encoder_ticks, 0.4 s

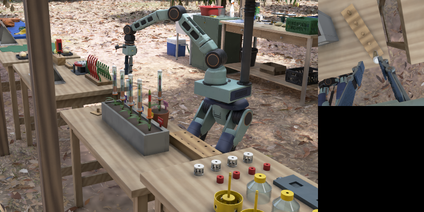R joints 70 41 1 75 4 63 -57, 253 -559 929, 7 -1 -100, -25 -97 -1, 44. Torso joints 304. Camera 1863 1502 1550, -64 -70 -31, -74 67 1
2850,2513,2056,2897,2091,2761,1398,44,304

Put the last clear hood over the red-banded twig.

2864,2543,2054,2878,2092,2747,1381,44,304
